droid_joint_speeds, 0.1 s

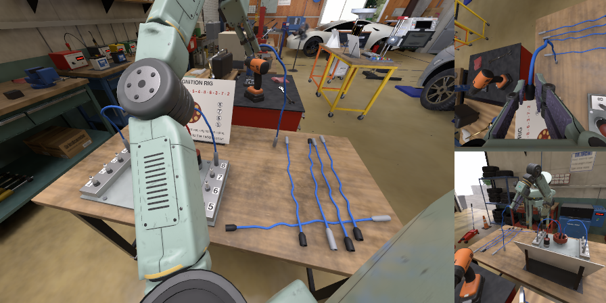R joints 6 123 66 37 66 98 75, 723 -403 1278, 5 -59 -81, -70 56 -45, 18. Torso joints 615. Base. Head -29 41. Camera 230 -41 1352, 66 -36 -66, -48 -88 0

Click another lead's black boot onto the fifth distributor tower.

[-0.01, 0.02, 0.01, 0.04, 0.00, -0.05, -0.19, 1.00, 0.000, 0.000, 0.000, 0.00, 0.00, 0.00]
